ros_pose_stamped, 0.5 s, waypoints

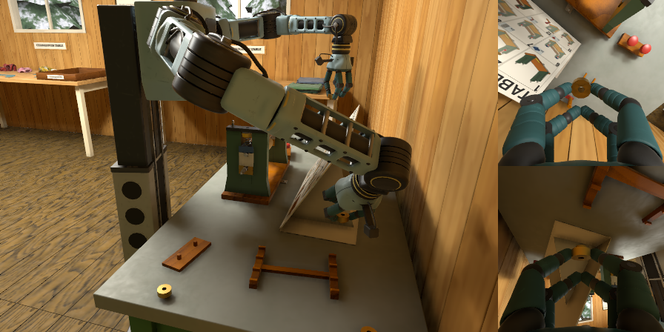R 430 -329 132, -10 69 -71, -99 -15 -1, 21, tips 19 -18 131, 19 19 131, -19 6 127, -19 -6 127. L 520 216 286, 0 0 -100, -34 94 0, 20, tips 18 18 130, 19 -18 131, -19 -7 127, -19 6 127. Base. Camera 245 -998 481, -2 93 -36, 100 2 1
right_pose: {position: {x: 0.4302, y: -0.3288, z: 0.1321}, orientation: {x: -0.704, y: 0.602, z: 0.284, w: 0.250}}
right_gripper: {position: 0.0212}
right_thumb: {thumb_x: 0.0189, thumb_y: -0.0182, thumb_z: 0.1309}
right_index: {index_x: 0.0186, index_y: 0.0192, index_z: 0.1311}
right_middle: {middle_x: -0.0186, middle_y: 0.0061, middle_z: 0.1266}
right_ring: {ring_x: -0.0186, ring_y: -0.0060, ring_z: 0.1266}
left_pose: {position: {x: 0.5197, y: 0.2163, z: 0.2858}, orientation: {x: -0.171, y: 0.985, z: 0.001, w: 0.000}}
left_gripper: {position: 0.0203}
left_thumb: {thumb_x: 0.0182, thumb_y: 0.0183, thumb_z: 0.1305}
left_index: {index_x: 0.0186, index_y: -0.0182, index_z: 0.1309}
left_middle: {middle_x: -0.0186, middle_y: -0.0065, middle_z: 0.1266}
left_ring: {ring_x: -0.0186, ring_y: 0.0057, ring_z: 0.1268}
base: {forward: 0.0000, left: 0.0000, turn_left: 0.000}

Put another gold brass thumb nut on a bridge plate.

right_pose: {position: {x: 0.4068, y: -0.3529, z: 0.0344}, orientation: {x: -0.732, y: 0.564, z: 0.302, w: 0.236}}
right_gripper: {position: 0.0064}
right_thumb: {thumb_x: 0.0189, thumb_y: -0.0056, thumb_z: 0.1262}
right_index: {index_x: 0.0186, index_y: -0.0016, index_z: 0.1232}
right_middle: {middle_x: -0.0186, middle_y: 0.0005, middle_z: 0.1236}
right_ring: {ring_x: -0.0186, ring_y: -0.0003, ring_z: 0.1237}
left_pose: {position: {x: 0.5201, y: 0.2165, z: 0.2858}, orientation: {x: -0.171, y: 0.985, z: 0.001, w: 0.000}}
left_gripper: {position: 0.0059}
left_thumb: {thumb_x: 0.0182, thumb_y: 0.0057, thumb_z: 0.1263}
left_index: {index_x: 0.0186, index_y: 0.0017, index_z: 0.1229}
left_middle: {middle_x: -0.0186, middle_y: -0.0005, middle_z: 0.1239}
left_ring: {ring_x: -0.0186, ring_y: -0.0002, ring_z: 0.1241}
